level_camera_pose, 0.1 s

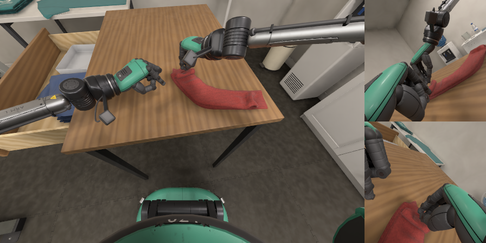R 10 298 411, -18 95 25, -53 -31 79, 0, tips 14 43 123, 23 51 126, 3 51 126, -12 51 121, -28 52 110. L -68 296 324, 58 70 41, -57 71 -41, 0, tips 21 -44 81, 17 -48 125, 6 -44 74, -10 -40 66, -22 -39 60. Base. Head 0 46. Camera 1187, 0 86 51, 100 0 0
R503575353482595525447469579000t500500500i500500500m500500500r500500500l500500500 L483574331558570541443571459000t500500500i500500500m500500500r500500500l500500500 B500500500 E500500

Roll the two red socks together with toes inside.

R502575353483596523446471579017t501483501i500515502m499516501r500516501l499514501 Lm500501500 E500499
